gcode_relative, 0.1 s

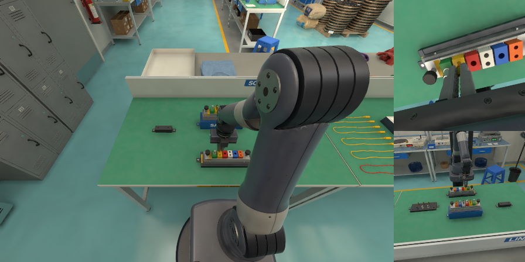R 391 42 107, -2 0 -100, 0 -100 0, 6. Base. Head 0 52. Camera 16 154 713, 62 0 -78, 0 -100 0

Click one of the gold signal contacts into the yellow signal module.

G91 G1 X-0.1 Y0.3 Z-1.2 A0.0 B0.0 C0.0 S0.4
